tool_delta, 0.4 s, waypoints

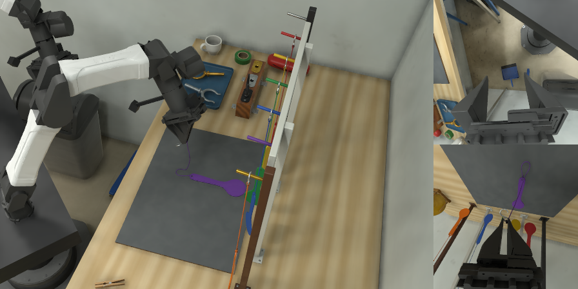R -51 897 736, 44 81 -38, 39 21 90, 9. L -469 970 983, 20 92 -33, -92 30 27, 75. Camera 1080, 3 78 63, 100 -4 0

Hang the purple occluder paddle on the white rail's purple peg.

R435495470504473480491 L500500500
